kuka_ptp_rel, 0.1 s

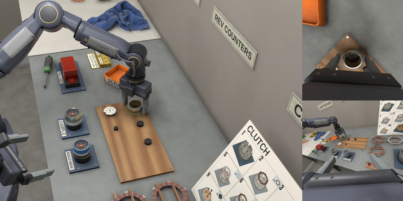R joints 11 -44 -10 142 37 52 112, 275 -190 248, 68 56 -48, 51 -83 -24, 110. L joints 13 52 24 68 138 -70 69, 596 222 25, 0 0 -100, 74 -67 0, 76. Torso joints 490. Camera 400 -949 1044, 16 75 -64, 98 -18 4

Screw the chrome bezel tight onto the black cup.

L: GRIP(55.4)
